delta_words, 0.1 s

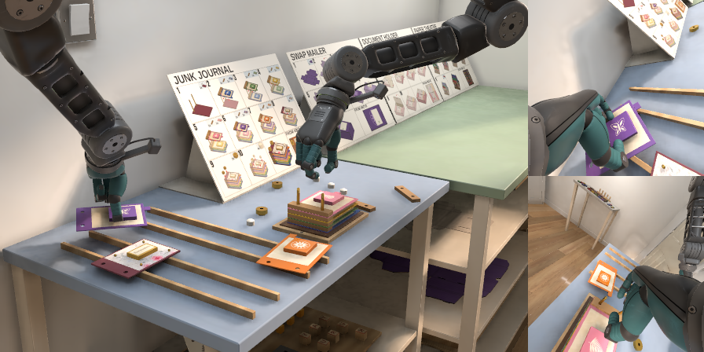R 109 390 1164, 0 100 0, -58 0 -81, 17, tips 17 24 106, 17 69 108, 7 44 74, -10 40 66. L -274 450 1116, 0 100 0, 28 0 -96, 24, tips 16 -19 107, 17 -73 108, 6 -44 65, -10 -41 57. Base. Camera 496, 0 32 95, 100 0 0

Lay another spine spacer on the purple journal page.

R right 20 down 7 away 48 cw 4 close 1t500500500i500500500m500500500r500500499 L right 53 up 10 away 12 ccw 5 close 14t501496499i501504499m500500498r500500500 B500500500
